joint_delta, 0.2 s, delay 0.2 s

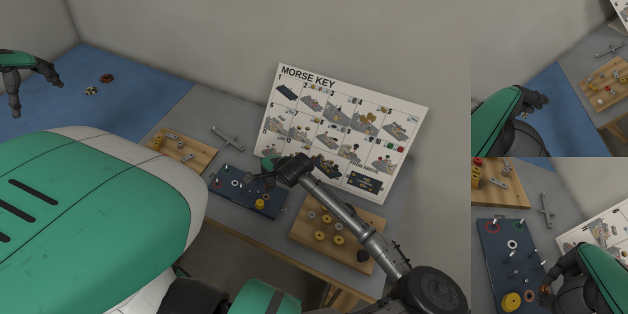R joints 77 48 -82 112 60 -56 29, 486 -62 78, 0 0 -100, 77 63 0, 2, tips 17 36 124, 17 60 125, 7 45 63, -10 43 56, -22 42 51. L joints -6 69 70 125 90 -115 17, 284 431 359, 0 0 -100, -100 0 0, 96, tips 15 12 123, 21 -106 124, 4 -106 125, -13 -107 122, -28 -104 102. Torso joints 285. Base. Camera -45 -220 849, 58 28 -77, 44 -90 1

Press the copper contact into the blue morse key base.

R490494473486475530509498t504527488i504474488r500500501l501499501 B500500500
